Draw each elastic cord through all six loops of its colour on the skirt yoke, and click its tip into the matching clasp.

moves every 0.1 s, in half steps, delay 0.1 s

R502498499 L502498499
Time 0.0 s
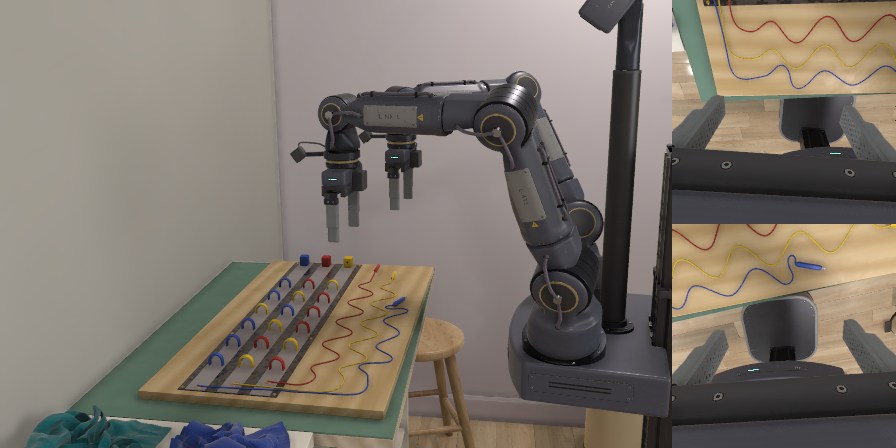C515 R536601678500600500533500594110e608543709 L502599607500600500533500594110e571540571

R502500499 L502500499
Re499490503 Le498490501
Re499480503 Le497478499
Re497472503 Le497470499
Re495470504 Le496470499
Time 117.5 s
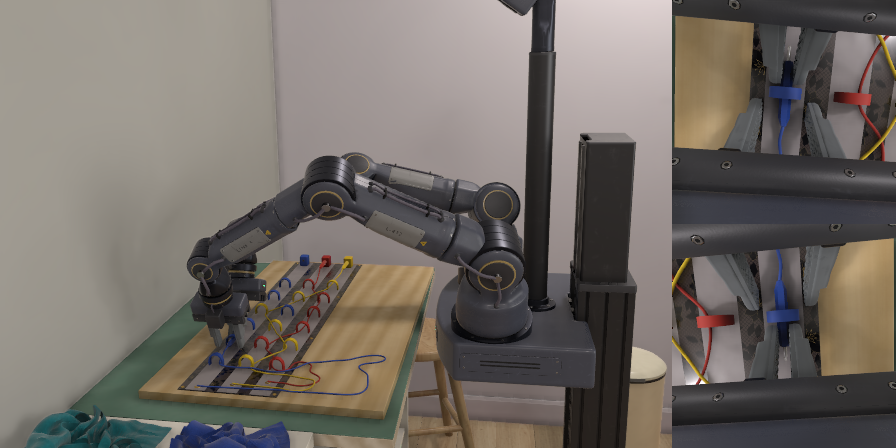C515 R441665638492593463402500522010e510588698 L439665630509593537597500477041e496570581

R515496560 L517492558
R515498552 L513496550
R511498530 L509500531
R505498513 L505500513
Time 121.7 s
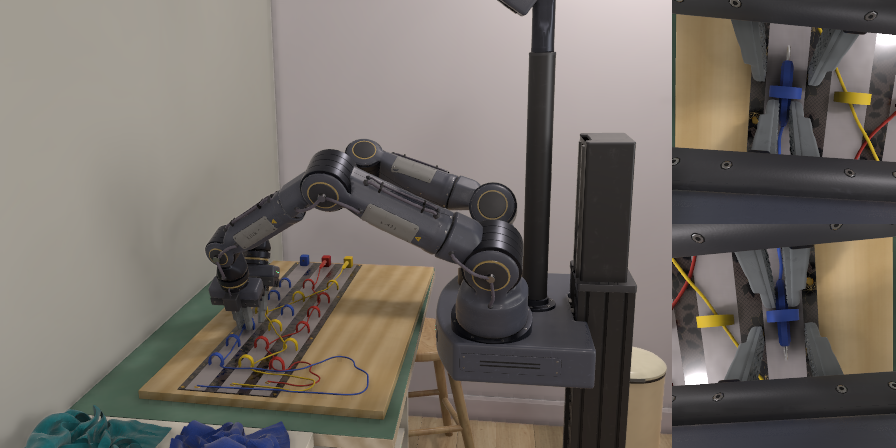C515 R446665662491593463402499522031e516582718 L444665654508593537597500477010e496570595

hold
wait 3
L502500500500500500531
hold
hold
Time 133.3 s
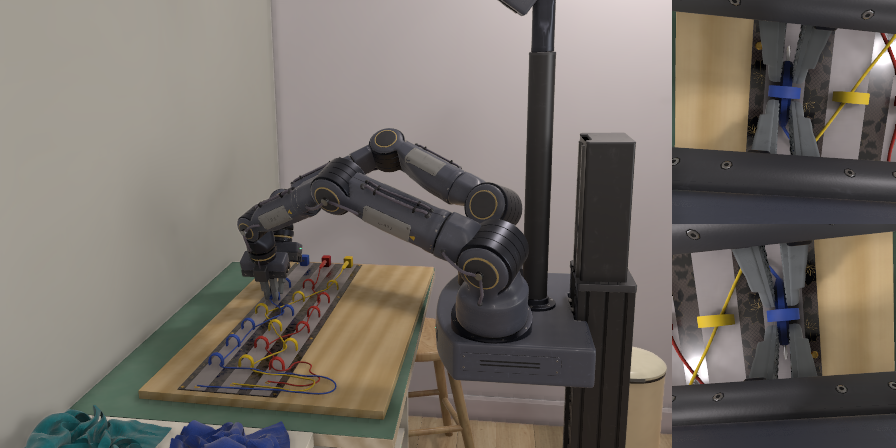C515 R457665710491593463403500523010e534580744 L456665701508593537597500477010e500579627

hold
hold
R501498504 L503498503502500502500
R508498529 L508494527515500501500
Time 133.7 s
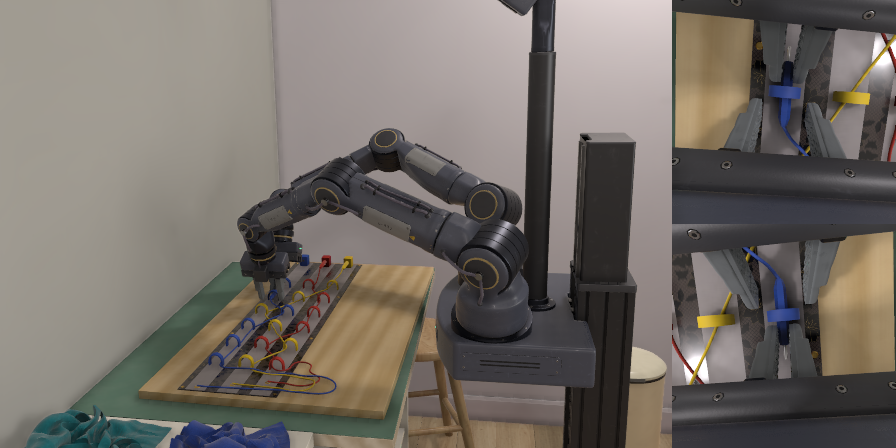C515 R457665710491593463403500523010e534580744 L456665701508593537597500477041e500579627

R514500554e518514525 L513492550524500499500
R515500558 L513496550524500499500
R511500541 L510500535518500500500
R506498519 L506500517512500499500
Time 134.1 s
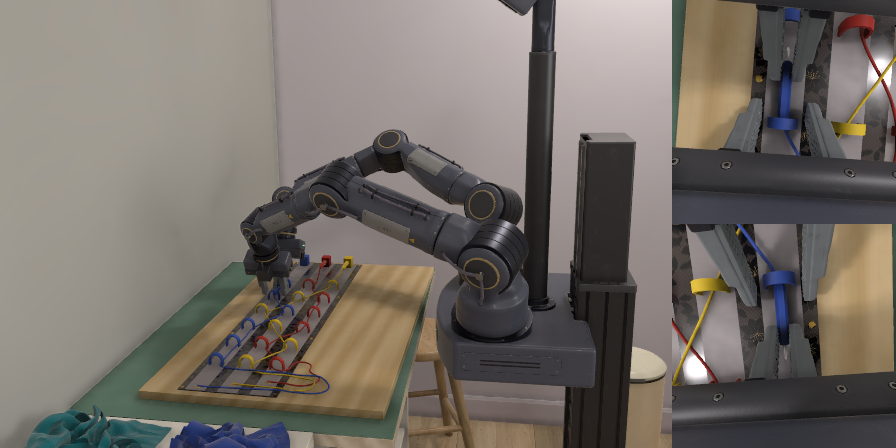C515 R459665719491592463403500523010e537581748 L457664710509587548597503477041e499581626

hold
hold
hold
hold
hold
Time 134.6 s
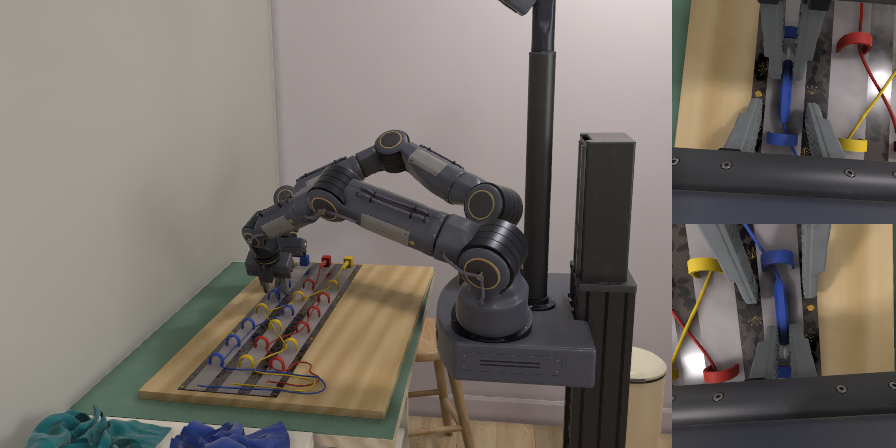C515 R460665721491593463403500523010e538581749 L458664712509585553597504478041e498583625

L501498496
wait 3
L502500500500500500460
hold
hold
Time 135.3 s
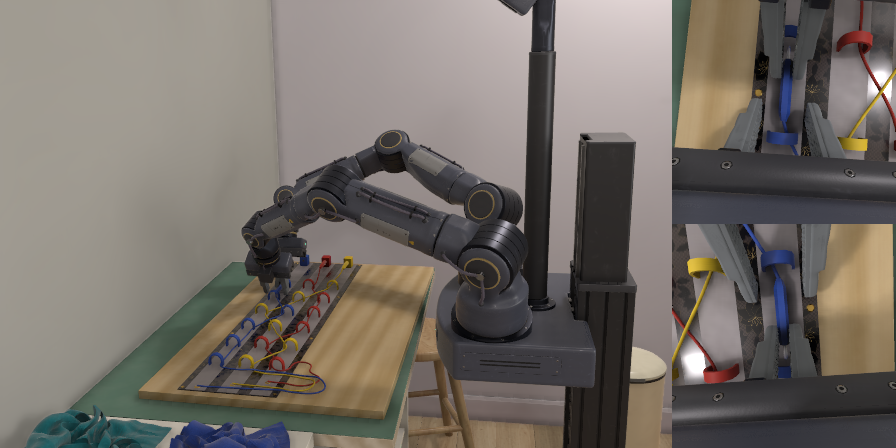C515 R460665721491593463403500523010e538581749 L458664712509585553597504478041e498583625

L502500498
hold
hold
hold
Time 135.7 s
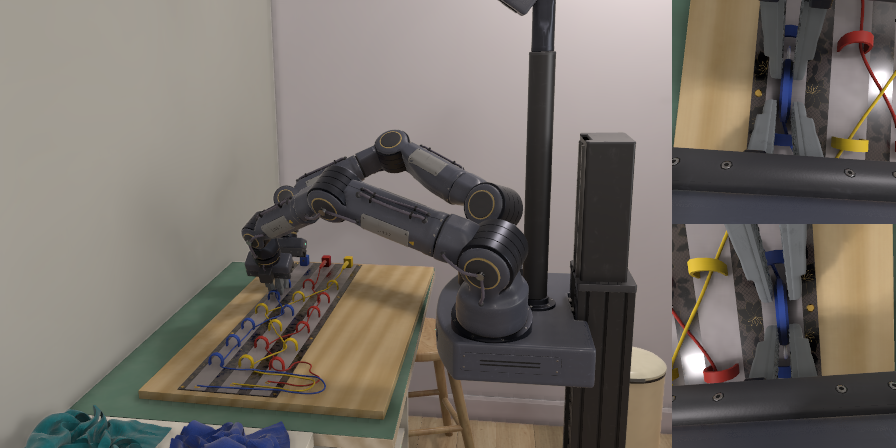C515 R460665721491593463403500523010e538581749 L458665712509585553597504478014e498583626

hold
R502498498500498500531
hold
hold
hold
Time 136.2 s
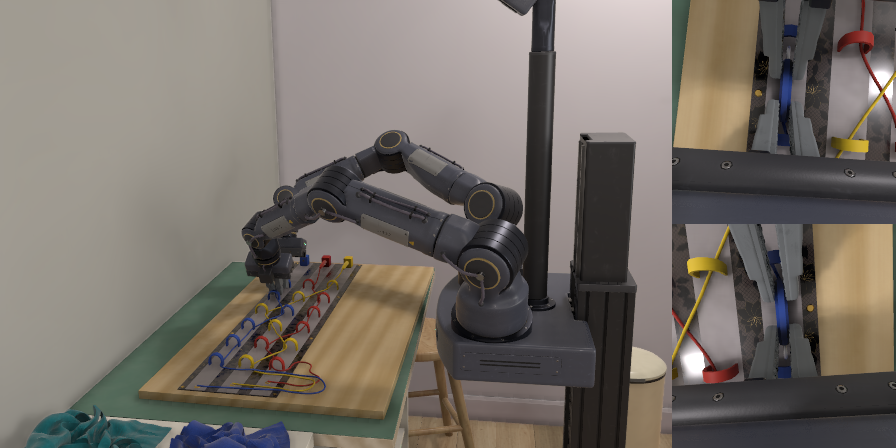C515 R460665721491593463403500522016e538581749 L458665712509585553597504478010e498583626

hold
hold
R506494517508500498500 L508498517
R512490547522500495500 L515498550
